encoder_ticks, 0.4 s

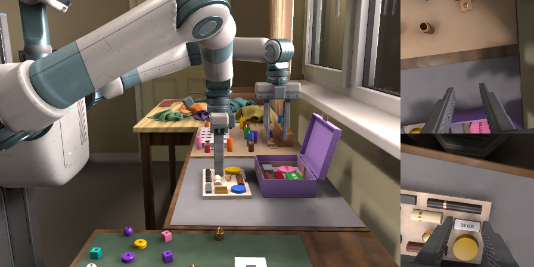R joints 119 6 -118 105 115 -61 86, 507 47 756, -1 0 -100, 1 100 0, 51. L joints 108 27 -104 80 107 -87 -41, 690 166 818, 0 0 -100, 100 -4 0, 42. Torso joints 453. Base. Camera 466 -917 1091, -1 97 -23, 100 1 -2
3407,2112,708,3246,3362,1350,3029,51,3282,2355,862,2961,3263,1054,1578,42,453,0,0,2048

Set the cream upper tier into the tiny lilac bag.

3423,2154,723,3249,3376,1315,2927,23,3282,2354,862,2960,3263,1054,1578,42,453,0,0,2048
